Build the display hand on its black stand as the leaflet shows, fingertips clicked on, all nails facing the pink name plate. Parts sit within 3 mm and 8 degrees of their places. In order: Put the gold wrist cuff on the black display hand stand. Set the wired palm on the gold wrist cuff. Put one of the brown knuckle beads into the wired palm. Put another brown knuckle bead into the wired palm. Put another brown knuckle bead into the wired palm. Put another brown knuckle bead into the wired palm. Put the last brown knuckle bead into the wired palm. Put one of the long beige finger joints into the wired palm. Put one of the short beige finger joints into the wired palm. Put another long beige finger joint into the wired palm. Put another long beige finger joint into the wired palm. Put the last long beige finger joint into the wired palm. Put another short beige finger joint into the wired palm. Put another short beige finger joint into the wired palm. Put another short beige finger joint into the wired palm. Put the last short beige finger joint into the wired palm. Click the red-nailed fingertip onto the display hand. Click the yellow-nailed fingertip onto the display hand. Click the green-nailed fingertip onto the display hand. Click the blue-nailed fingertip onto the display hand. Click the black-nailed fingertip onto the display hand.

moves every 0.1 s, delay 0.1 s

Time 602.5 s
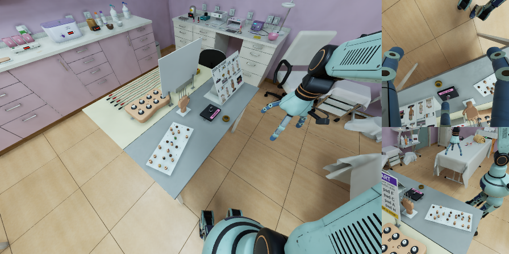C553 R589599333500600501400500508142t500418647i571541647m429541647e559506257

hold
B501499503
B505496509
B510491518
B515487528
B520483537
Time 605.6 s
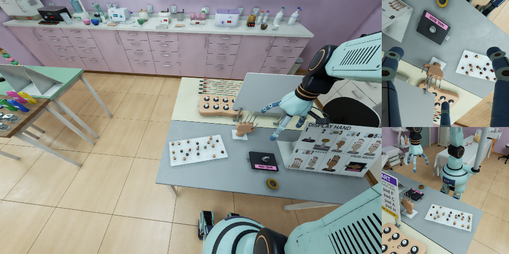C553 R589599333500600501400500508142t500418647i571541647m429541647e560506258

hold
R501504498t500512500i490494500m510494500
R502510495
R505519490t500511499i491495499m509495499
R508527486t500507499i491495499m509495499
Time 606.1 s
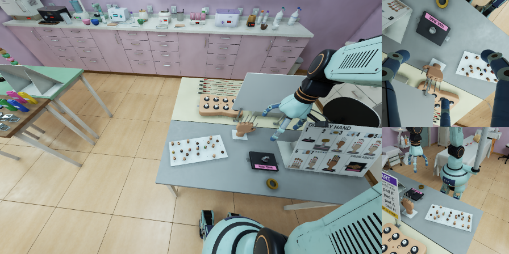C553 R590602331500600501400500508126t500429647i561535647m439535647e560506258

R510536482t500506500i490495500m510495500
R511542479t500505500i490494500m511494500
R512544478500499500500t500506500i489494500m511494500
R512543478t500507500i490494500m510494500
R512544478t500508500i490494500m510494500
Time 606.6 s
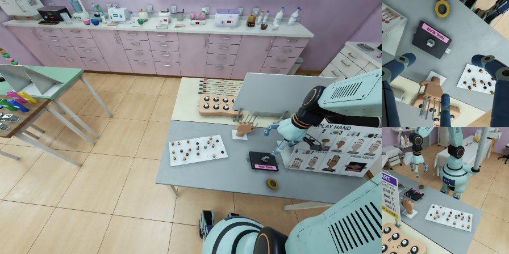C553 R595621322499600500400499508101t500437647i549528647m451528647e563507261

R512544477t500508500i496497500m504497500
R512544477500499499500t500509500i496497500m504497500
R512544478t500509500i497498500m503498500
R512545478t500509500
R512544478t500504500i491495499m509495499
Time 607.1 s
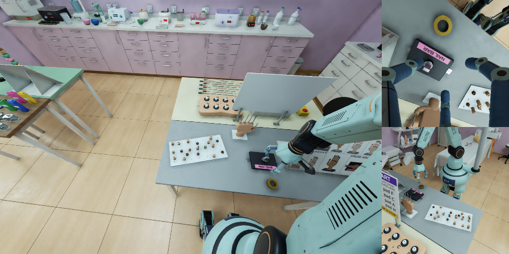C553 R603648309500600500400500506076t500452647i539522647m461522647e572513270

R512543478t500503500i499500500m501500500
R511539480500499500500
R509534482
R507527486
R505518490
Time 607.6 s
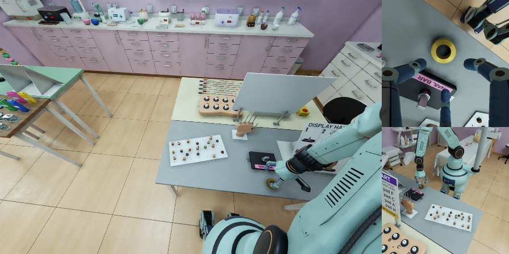C553 R608668299499600500400499505071t500456647i537522647m463522647e587524281

R503511494
R501505497
hold
hold
hold
R503503497
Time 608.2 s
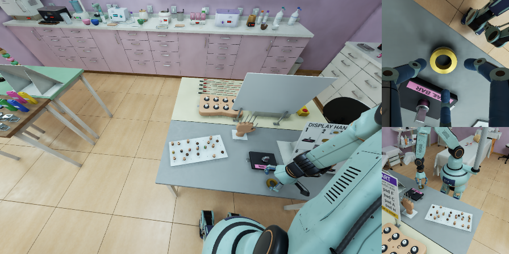C553 R610674296500600500400500505071t500456647i538522647m462522647e591528283

R506507495
R506513495
R503517497
R501516499
R501511500499500499500
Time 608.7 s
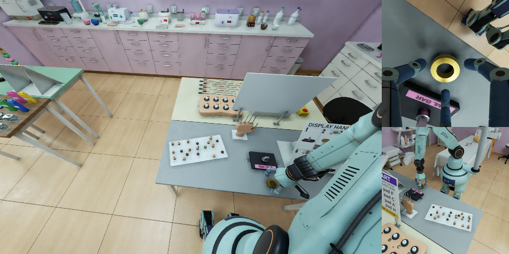C553 R612678294500600500400500505071t500456647i538522647m462522647e595532285

R500506500
hold
hold
Rt500506500i495497500m505497500
Rt500512500i490494500m510494500
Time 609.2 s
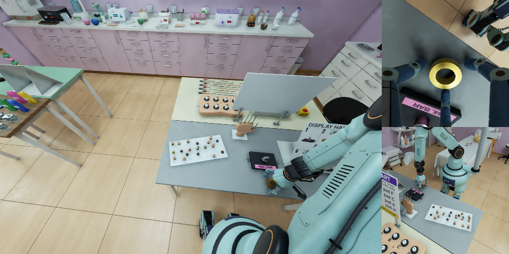C553 R612682294500600499400500505071t500456647i538522647m462522647e597535287

Rt500512500i490494500m510494500
Rt500502500i498499500m502499500
Rt500504499i494496498m506497498
Rt500509497i488493496m511493496
Rt500515495i482489493m518490493
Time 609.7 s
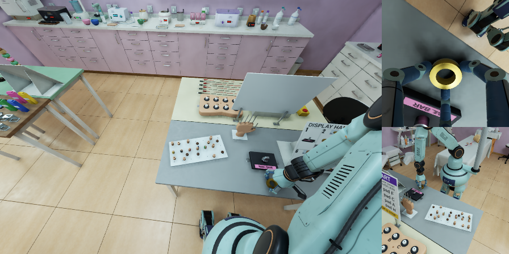C553 R612682294500600499400500505053t500466647i530518647m470517646e597535287

Ri483491494m516491494
Rt500513496i484491494
hold
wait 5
R500495500
R499489501501501500500
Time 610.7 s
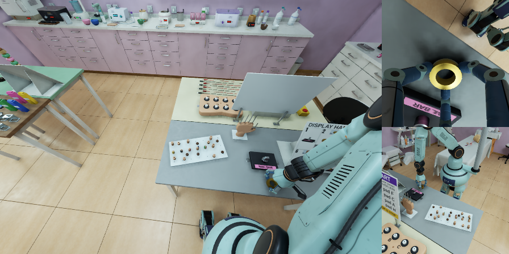C553 R612682294500600499400500505049t500468646i528517646m472516646e597535287

R499480508501504500500
R499474517500509501500
R499472523500513500500
R498473526500516500500
R498476528500518500500
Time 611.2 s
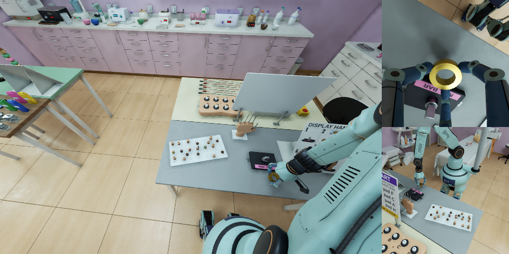C553 R612673299500600500401500515049t500468646i528517646m472516646e589527283

R498479528500518500500
R498481530500518500500
R498483532500517501500
R498487533500515501500
R498492530500511500500
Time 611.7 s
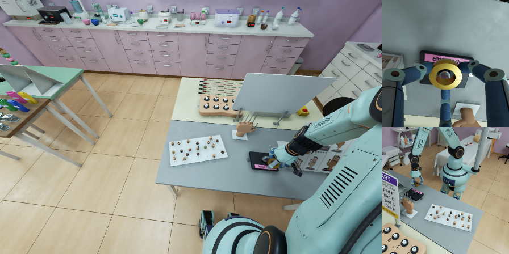C553 R610659316500600500413500548049t500468646i528517646m472516646e582523282

R498496522501506500500
R499499514501503500500
R500500506
R500500502
hold
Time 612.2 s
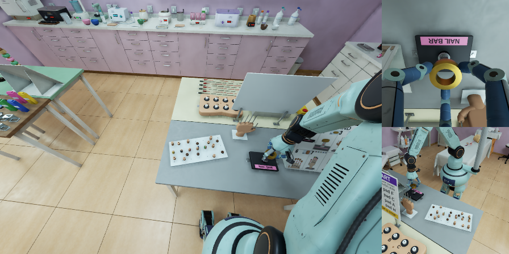C553 R610657327500600500419500558049t500468646i528517646m472516646e580524285

hold
R501504499
R502510499
R502517499499500500500
R502521499
R501522499499500500500
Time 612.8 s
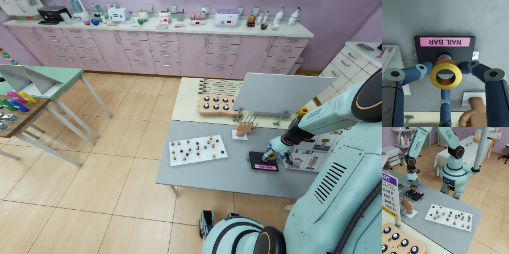C553 R610660327500600500419500558049t500468646i528517646m472516646e582527288

R500522499
R500519500
R500514500
R500512500
R500511500
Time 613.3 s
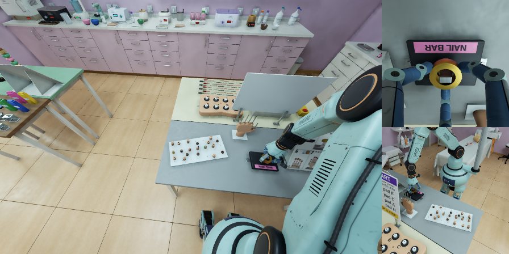C553 R610672326500600499419501558049t500468646i528517646m472516646e586534293

R500509500
R500507500t500509497i488493496m512493496
R500504500t500503499i496497499m504498499
R500502500t500499500i501500500m499501500
Rt500497500i503502500m497502500
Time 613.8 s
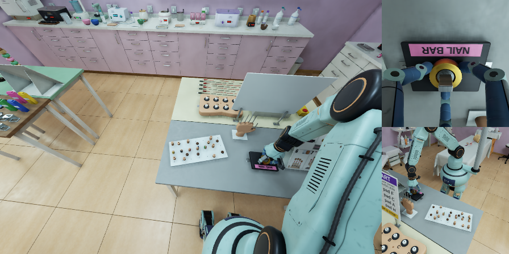C553 R611676326500600499419501558049t500468646i528517646m472516646e587537295

Rt500495500i504503500m496502500
Rt500492500i507504500m493504500
Ri505503500
hold
hold
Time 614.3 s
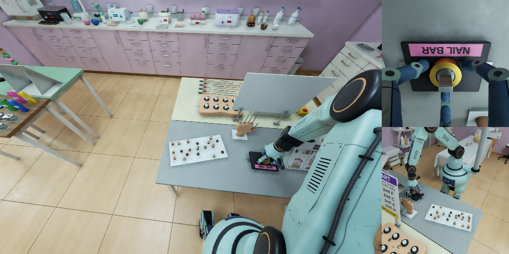C553 R611677326500600499419501558065t500459646i535521646m465520646e587537295

hold
R500494500
R500487500
R500475500
R499464501500502500500t500505501i495497501m504497501
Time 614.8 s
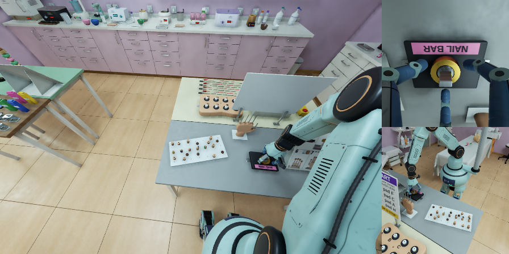C553 R610674326500600499419501558068t500458646i536521646m464521646e586535294

R496456506500511500500t500501500i499499500m501499500
R492454513500521500500t500505499i493496499m507496499
R488461520500529500500t500505500i496497500m504498500
R484471524499534500500t500504500
R484476525499537500500t500503501i497498501m503498501
